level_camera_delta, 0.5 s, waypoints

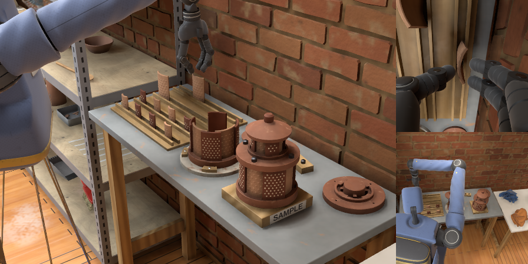R -27 682 1876, 5 100 3, 82 -6 56, 20, tips 0 -22 177, 15 21 179, -15 20 178. Base. Camera 826, -1 45 89, 100 3 0

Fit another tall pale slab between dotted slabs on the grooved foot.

R500542500500500500500t500500500i500500500m500501500 B500500500
